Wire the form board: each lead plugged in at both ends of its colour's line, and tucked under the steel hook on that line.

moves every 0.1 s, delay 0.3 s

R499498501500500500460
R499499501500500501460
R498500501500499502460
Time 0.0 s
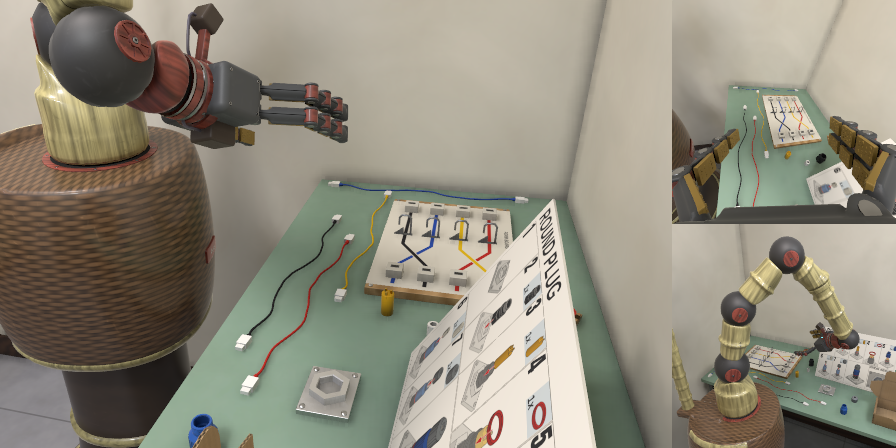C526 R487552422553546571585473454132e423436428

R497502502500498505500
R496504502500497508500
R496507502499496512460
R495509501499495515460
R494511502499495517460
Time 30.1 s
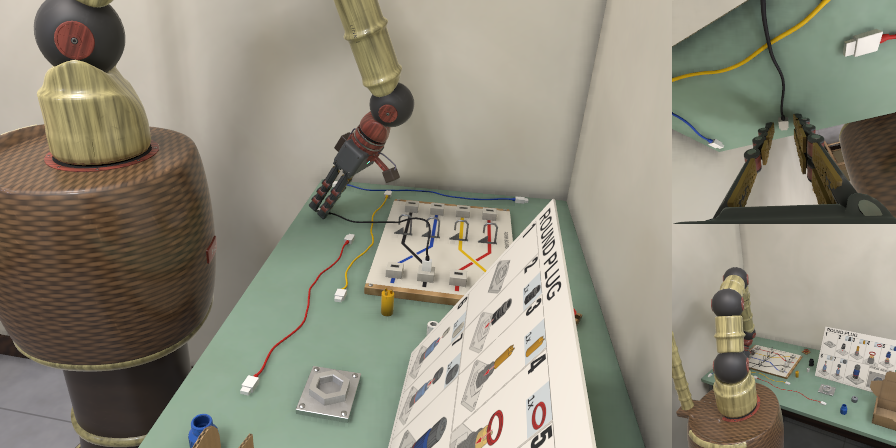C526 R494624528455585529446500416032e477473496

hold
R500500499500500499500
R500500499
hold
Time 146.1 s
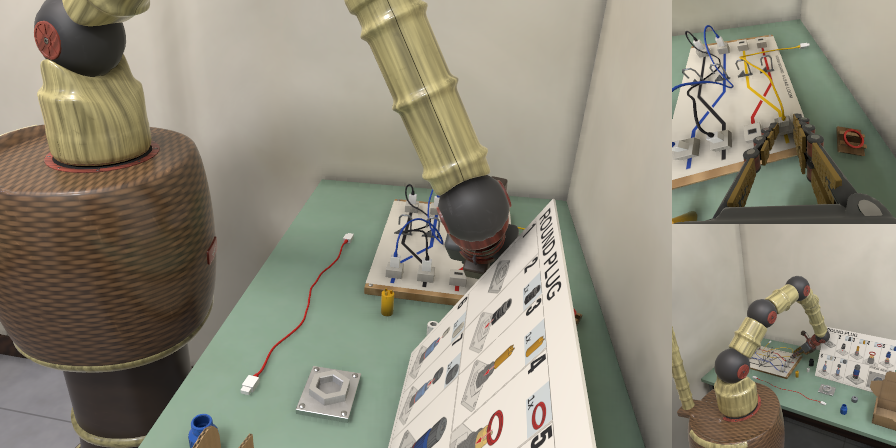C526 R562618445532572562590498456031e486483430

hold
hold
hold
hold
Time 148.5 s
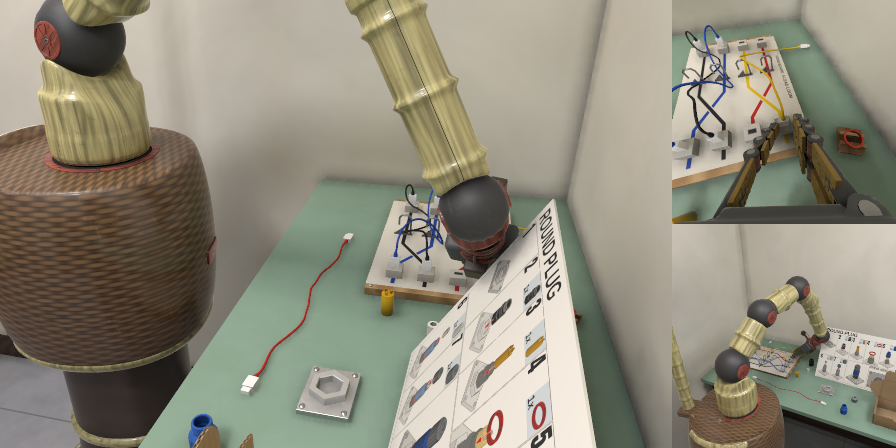C526 R562618445532572562590498456031e486483430

R499472497499499500500
R500469501498497501500
R504467506496494501500
R506469511494492502500
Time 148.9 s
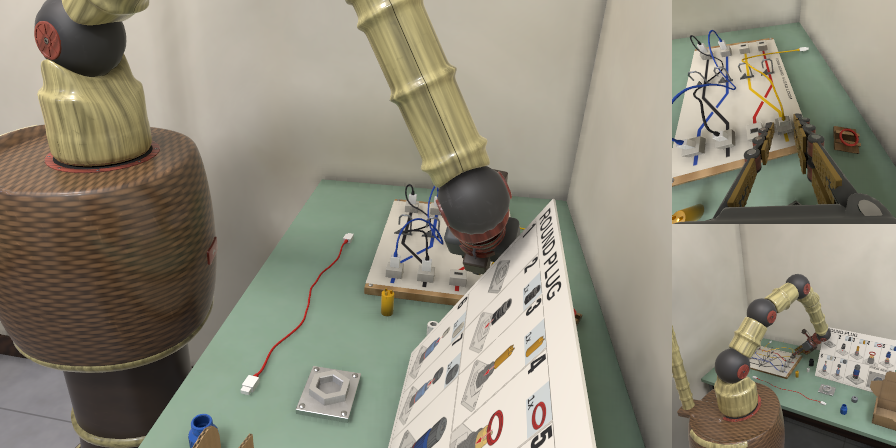C526 R561614443532572562590498456032e484480430

R509470515492489503500
R510472517491487503500
R511475517489485503500
R510479518488485503500
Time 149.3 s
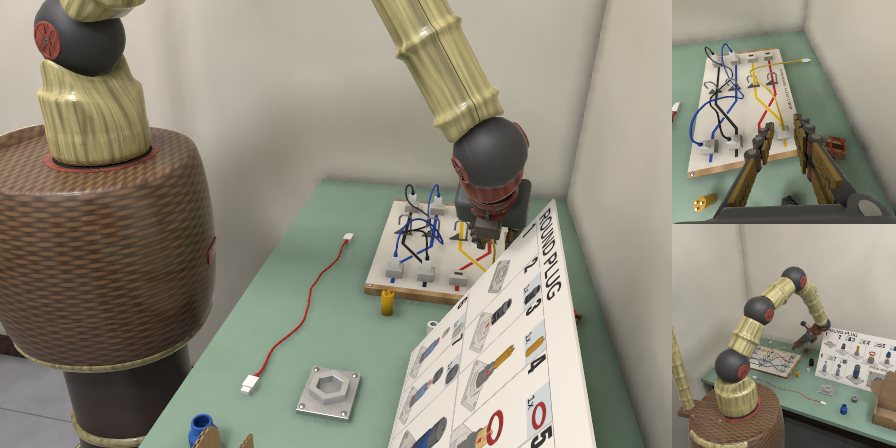C526 R563602445527575560593497463032e482471435

R511483519488485502500
R512488521489485501500
R514494522488484500500
R515498524488484500500
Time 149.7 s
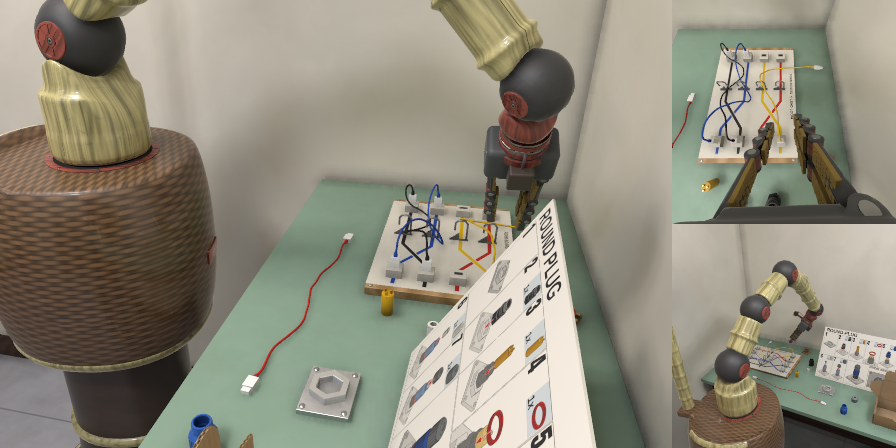C526 R567592452512585552598497482032e483466444

R515501525488484499500
R515502525488485499500
R516502525488485498500
R516502525489485497500
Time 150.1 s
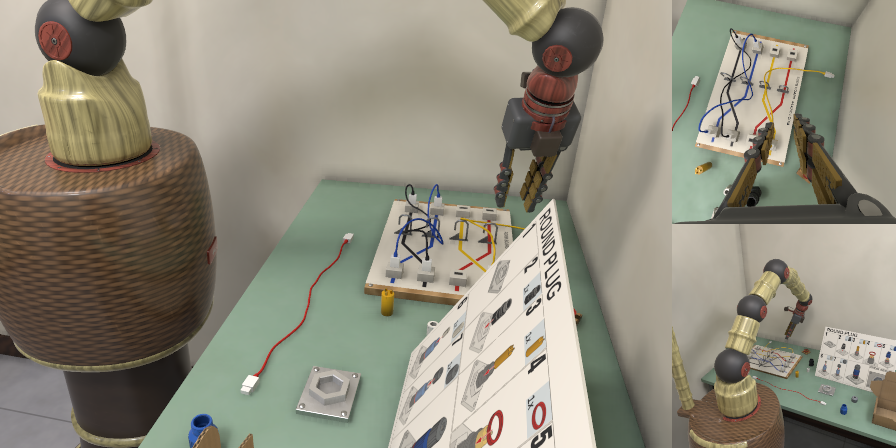C526 R573589461501592538600497505032e488466455

R516502525489485496500
R516502524489485495500
R516502524489484495500
R516501524489484494500
